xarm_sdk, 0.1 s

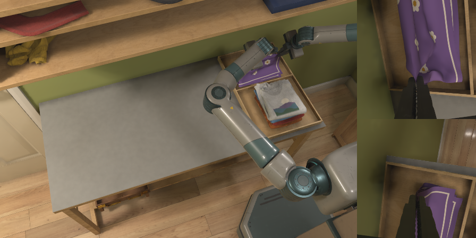R 764 -112 921, 42 -1 -91, -91 0 -42, 5. L 765 100 922, 42 0 -91, -91 0 -42, 3. Base. Camera -118 738 2191, 47 -15 -87, -32 -95 -1
right.set_servo_cartesian([764.2, -112.2, 921.4, -155.2, -0.2, -90.3])
right.set_gripper_position(31)
left.set_servo_cartesian([765.4, 99.7, 922.3, -154.9, -0.1, -90.2])
left.set_gripper_position(22)
base.move(0.0, 0.0, 0.0)

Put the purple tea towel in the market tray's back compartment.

right.set_servo_cartesian([776.3, -112.3, 910.7, -156.5, -0.2, -90.2])
right.set_gripper_position(38)
left.set_servo_cartesian([777.2, 99.4, 911.1, -156.3, 0.2, -90.3])
left.set_gripper_position(0)
base.move(0.2, 0.0, 0.0)
